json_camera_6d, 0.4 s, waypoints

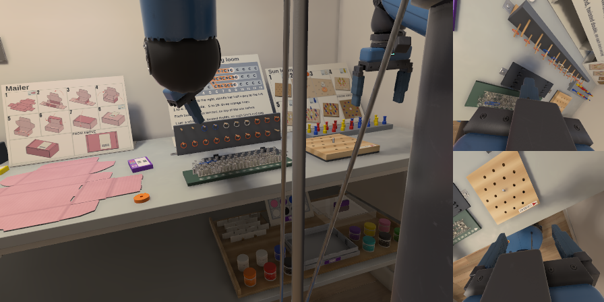R 380 -131 638, 9 91 42, 100 -7 -4, 94. L -84 -95 748, 35 73 59, 66 -64 40, 0. Base. Camera 250, -8 -96 -28
{"right": {"position": [0.380, -0.131, 0.638], "rotation": [0.008, -0.419, 0.908, 0.996, -0.074, -0.043], "gripper": 0.094}, "left": {"position": [-0.084, -0.095, 0.748], "rotation": [-0.666, -0.253, 0.701, 0.659, -0.639, 0.396], "gripper": 0.000}, "base": [0.000, 0.000, 0.000]}

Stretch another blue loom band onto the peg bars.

{"right": {"position": [0.380, -0.131, 0.638], "rotation": [0.008, -0.419, 0.908, 0.996, -0.073, -0.042], "gripper": 0.094}, "left": {"position": [-0.094, -0.114, 0.770], "rotation": [-0.952, 0.038, 0.304, 0.197, -0.684, 0.702], "gripper": 0.000}, "base": [0.000, 0.000, 0.000]}
